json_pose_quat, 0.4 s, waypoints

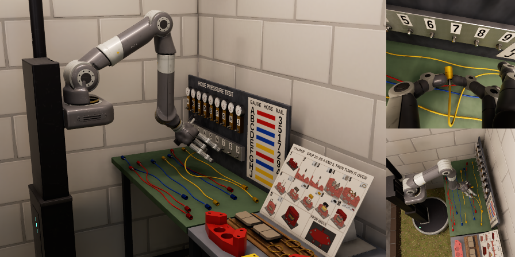R 622 28 123, 69 4 -72, 8 -100 2, 9, tips 0 -20 159, 30 106 170, 0 13 160, -30 106 171. Base. Camera -509 -1946 830, 47 85 -26, 88 -48 -1
{"arm": {"position": [0.622, 0.028, 0.123], "rotation": [0.005, -0.928, -0.040, -0.371], "gripper": 0.009, "thumb": [0.000, -0.020, 0.159], "index": [0.030, 0.106, 0.170], "middle": [0.000, 0.013, 0.160], "ring": [-0.030, 0.106, 0.171]}, "base": [0.000, 0.000, 0.000]}

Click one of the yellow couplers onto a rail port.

{"arm": {"position": [0.671, -0.023, 0.116], "rotation": [-0.038, -0.925, 0.089, -0.367], "gripper": 0.000, "thumb": [0.000, -0.005, 0.150], "index": [0.030, 0.105, 0.172], "middle": [0.000, -0.010, 0.145], "ring": [-0.030, 0.103, 0.172]}, "base": [0.001, 0.000, 0.000]}
